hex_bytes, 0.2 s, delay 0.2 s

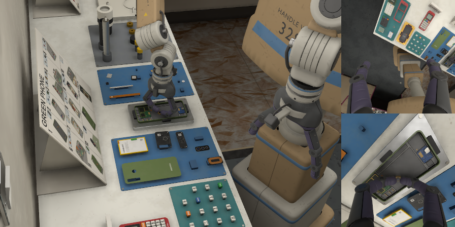R 30 1079 1122, 0 100 0, 86 0 -51, 5, tips 0 -11 130, 0 11 131. L 259 679 619, 0 100 0, -69 0 72, 126, tips 0 75 146, 0 -74 147. Base. Camera 1096, 4 69 72, 100 -6 0

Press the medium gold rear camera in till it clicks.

7D57F67D37FD7FF756FFF800800800800800800800800800800800800000800800800800800800800800800
